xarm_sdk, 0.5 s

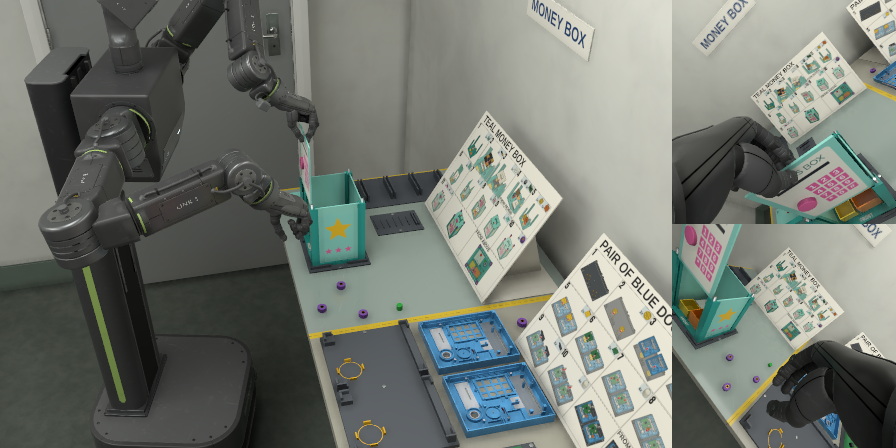R 433 -329 257, 0 0 -100, 88 48 0, 15, tips 13 25 104, 20 53 106, 5 53 105, -9 34 56, -18 33 50. L 439 -42 318, 9 1 -100, -94 -34 -9, 0, tips 12 -33 104, 20 -43 105, 5 -45 105, -8 -36 47, -18 -35 42. Base. Camera 594 -1472 1092, -5 82 -58, 100 5 -2
right.set_servo_cartesian([432.8, -329.4, 257.5, -179.8, 0.1, 118.8])
right.set_gripper_position(159)
right.move_thumb(12.6, 25.3, 104.5)
right.move_index(20.1, 53.4, 105.7)
right.move_middle(5.4, 52.6, 105.1)
right.move_ring(-8.6, 34.1, 55.5)
right.move_little(-18.2, 33.1, 50.2)
left.set_servo_cartesian([439.5, -41.7, 318.1, -175.1, -1.1, -70.1])
left.set_gripper_position(0)
left.move_thumb(12.2, -32.6, 103.8)
left.move_index(19.9, -42.9, 105.2)
left.move_middle(4.8, -44.7, 104.5)
left.move_ring(-8.1, -35.7, 47.0)
left.move_little(-18.4, -35.4, 42.5)
base.move(0.0, 0.0, 0.0)

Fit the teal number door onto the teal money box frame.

right.set_gripper_position(164)
right.move_thumb(12.5, 25.4, 104.5)
right.move_middle(5.4, 52.7, 105.2)
right.move_little(-18.0, 33.2, 50.2)
left.set_servo_cartesian([439.4, -41.2, 285.5, -175.5, -0.6, -70.1])
left.move_thumb(13.7, -44.5, 99.3)
left.move_index(18.3, -36.8, 102.9)
left.move_middle(4.6, -41.3, 102.9)
left.move_ring(-8.2, -34.9, 47.6)
left.move_little(-18.2, -35.4, 42.4)
base.move(0.1, 0.1, 0.0)
